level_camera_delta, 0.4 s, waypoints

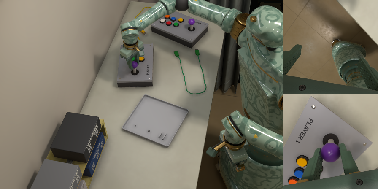R -144 1320 1355, 0 100 1, -69 0 -72, 33. L 206 1158 690, 0 100 0, -26 0 97, 110. Base. Camera 1426, -6 75 66, 100 8 0

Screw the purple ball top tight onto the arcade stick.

R500500499499602501490 L500500500 B500500500
